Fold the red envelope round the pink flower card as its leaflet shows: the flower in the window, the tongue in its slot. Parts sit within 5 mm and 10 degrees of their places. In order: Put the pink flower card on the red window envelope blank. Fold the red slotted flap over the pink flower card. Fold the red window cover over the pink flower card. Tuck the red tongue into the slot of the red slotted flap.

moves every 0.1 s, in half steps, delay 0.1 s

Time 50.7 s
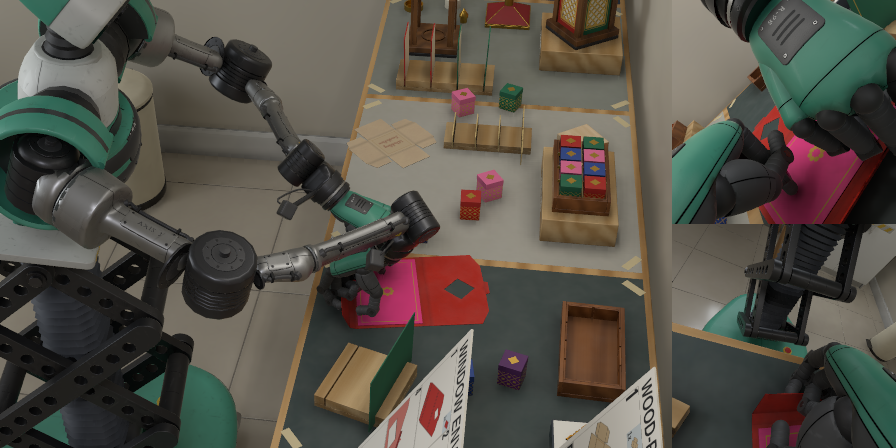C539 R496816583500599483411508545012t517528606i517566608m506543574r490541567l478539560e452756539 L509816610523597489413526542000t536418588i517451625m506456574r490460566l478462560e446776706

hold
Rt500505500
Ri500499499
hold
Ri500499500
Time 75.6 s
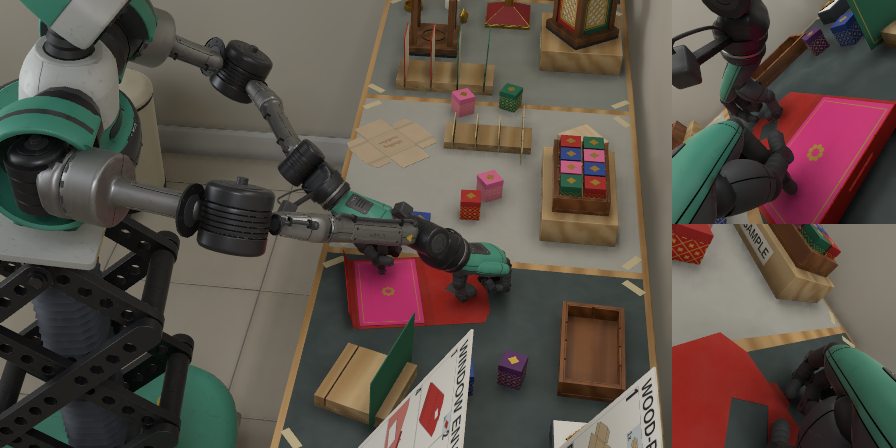C539 R551820597513599502587488548012t518529606i517568609m506544575r490541566l478539559e458737546 L509816610523597488413526542000t536418588i517451625m506456574r490460566l478462560e446776706

Ri501495497
Rt500498501
R498506500t500498502i501494497
hold
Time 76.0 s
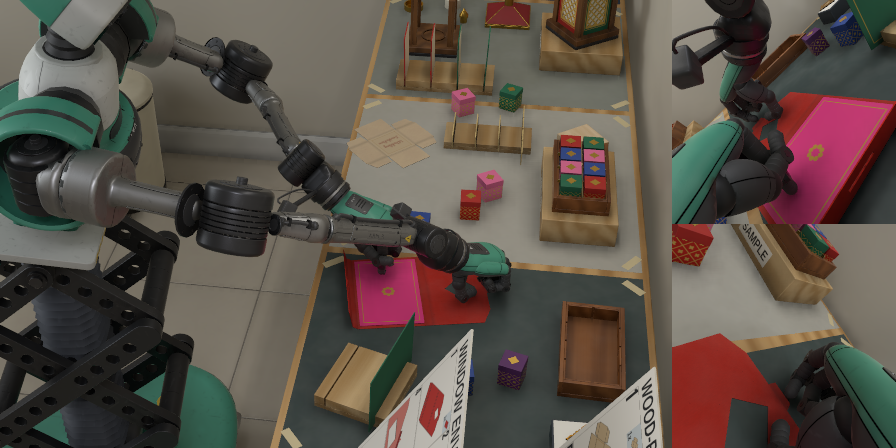C539 R551819597514599502587487548012t517529606i517567608m506544575r490541566l478539559e458737546 L509816610523597488413526542000t536418588i517451625m506456574r490460566l478462560e446776706

hold
hold
hold
Rt500499500
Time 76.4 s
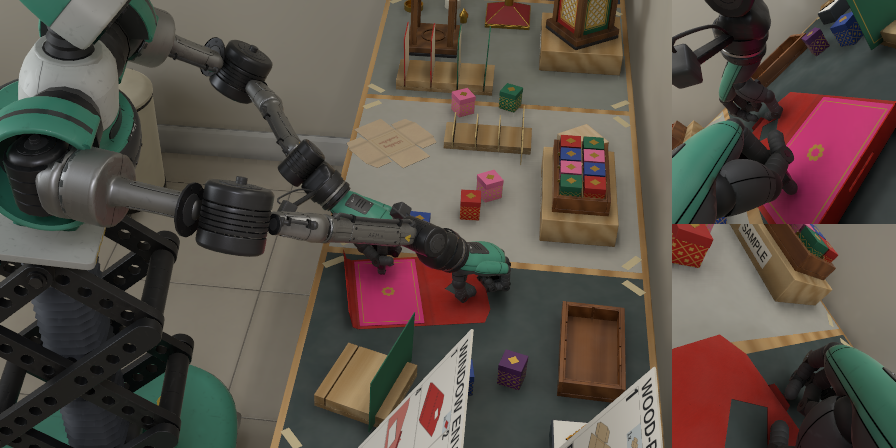C539 R551819597514599503587487548011t517528607i518564606m506544575r490541566l478539559e458736546 L509816610523597488413526542000t536418588i517451625m506456574r490460566l478462560e446776706

hold
hold
Ri499501501
Ri499502502
